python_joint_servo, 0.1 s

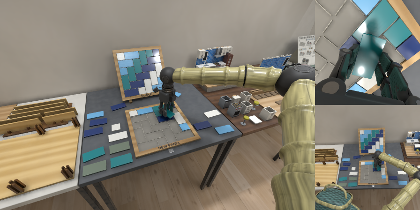R joints 102 46 72 103 -85 -79 22, 751 -205 63, 1 0 -100, 56 -83 1, 47. Torso joints 623. Base. Camera 134 -19 623, 76 -16 -63, -21 -98 0
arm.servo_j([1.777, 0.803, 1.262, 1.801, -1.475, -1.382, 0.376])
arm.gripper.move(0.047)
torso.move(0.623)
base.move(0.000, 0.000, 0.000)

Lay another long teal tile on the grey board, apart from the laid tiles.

arm.servo_j([1.773, 0.751, 1.273, 1.845, -1.470, -1.381, 0.610])
arm.gripper.move(0.038)
torso.move(0.624)
